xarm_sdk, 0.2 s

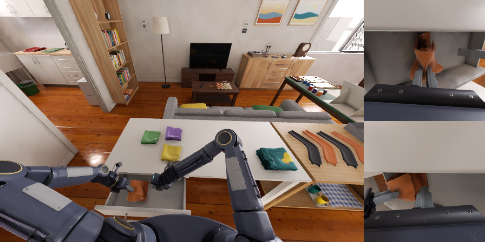R 337 193 811, 0 58 -81, -6 -81 -58, 0. L 309 324 814, 0 -45 -89, -10 -89 45, 9. Base. Camera 57 7 1597, 75 4 -66, 5 -100 0
right.set_servo_cartesian([336.9, 192.6, 810.8, -144.5, 1.7, -2.7])
right.set_gripper_position(0)
left.set_servo_cartesian([308.8, 323.7, 814.2, 153.1, -2.9, -5.2])
left.set_gripper_position(67)
base.move(0.0, 0.0, 0.0)

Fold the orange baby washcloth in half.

right.set_servo_cartesian([338.4, 164.2, 845.1, -144.3, 3.3, -4.7])
right.set_gripper_position(116)
left.set_servo_cartesian([309.8, 320.6, 857.8, 157.2, -3.2, -7.4])
left.set_gripper_position(46)
base.move(-0.1, -0.1, 0.0)
